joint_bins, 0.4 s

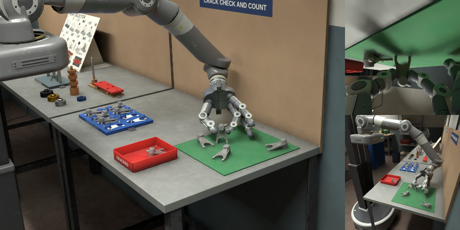R joints -9 90 -9 48 -63 100 25, 615 -140 52, -45 -70 -56, 83 -55 3, 19, tips 0 -22 175, 30 95 176, 0 20 178, -30 95 177. Torso joints 944. Base. Camera -252 -1370 652, 46 82 -34, 86 -50 -5

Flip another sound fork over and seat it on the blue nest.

151 87 160 186 146 54 170 6 128 128 128 128 128 128 128 128 128 128 128 128 128 128 128 128
